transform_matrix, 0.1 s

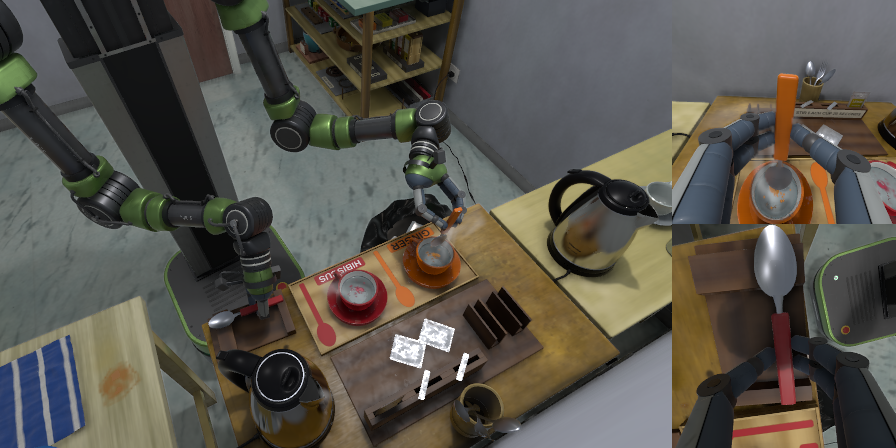R 448 -2 35, -4 -17 -99, -98 18 1, 14, tips 0 -16 146, 12 15 147, -12 15 147. L 579 403 201, 92 -18 -34, -19 -98 0, 11, tips 0 14 145, 12 -15 147, -12 -15 147. Base. Camera 895 -50 865, -52 30 -80, 53 85 -3
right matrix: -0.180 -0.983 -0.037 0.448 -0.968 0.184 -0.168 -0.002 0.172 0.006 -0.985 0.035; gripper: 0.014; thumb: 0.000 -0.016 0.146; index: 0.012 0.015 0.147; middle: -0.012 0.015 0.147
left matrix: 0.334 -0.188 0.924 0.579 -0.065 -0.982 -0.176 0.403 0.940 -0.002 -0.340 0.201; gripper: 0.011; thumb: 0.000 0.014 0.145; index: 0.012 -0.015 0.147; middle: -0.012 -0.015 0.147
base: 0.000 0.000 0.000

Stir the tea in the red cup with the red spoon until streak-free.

right matrix: -0.180 -0.983 -0.037 0.448 -0.968 0.184 -0.169 -0.002 0.173 0.005 -0.985 0.034; gripper: 0.000; thumb: 0.000 0.002 0.138; index: 0.012 0.005 0.142; middle: -0.012 0.001 0.142
left gripper: 0.000; thumb: 0.000 -0.001 0.138; index: 0.012 0.000 0.141; middle: -0.012 -0.001 0.141
